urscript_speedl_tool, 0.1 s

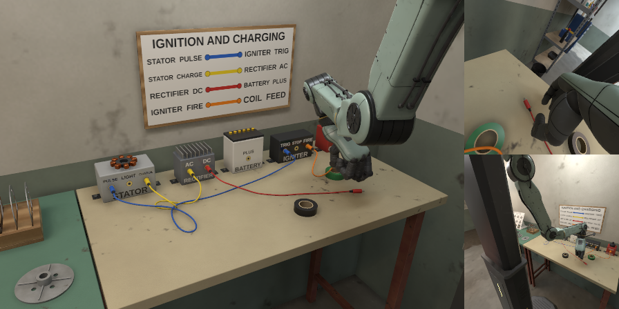R 329 505 952, 1 99 17, 61 12 -79, 12, tips 23 34 129, 23 79 130, 7 52 89, -13 48 79. Base. Camera 562, 0 42 91, 100 -1 0

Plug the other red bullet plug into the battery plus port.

speedl(in_tool([0.052, 0.051, 0.061, -0.29, -0.13, 0.40]), a=5)
rq_move(227)
set_thumb([0.000, 0.000, 0.000])
set_index([0.000, 0.000, 0.000])
set_middle([0.000, 0.000, 0.000])
set_ring([0.000, 0.000, 0.000])
set_base([0.000, 0.000, 0.00])
